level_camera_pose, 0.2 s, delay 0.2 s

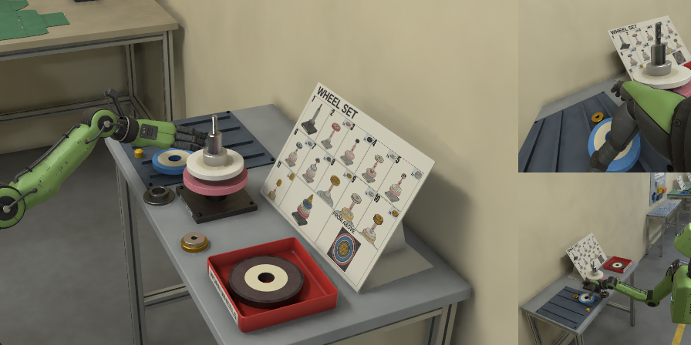R -200 852 1619, 27 64 72, 96 -10 -28, 96, tips 15 -36 107, 21 130 107, 4 128 109, -13 126 107. Base. Camera 930, 1 50 86, 100 -2 0
R450713655527564572596490472096t500500500i500500500m500500500r500500500 B500500500

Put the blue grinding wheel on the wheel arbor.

R450720655526564572596490474096t500506505i500492506m500495505r500495505
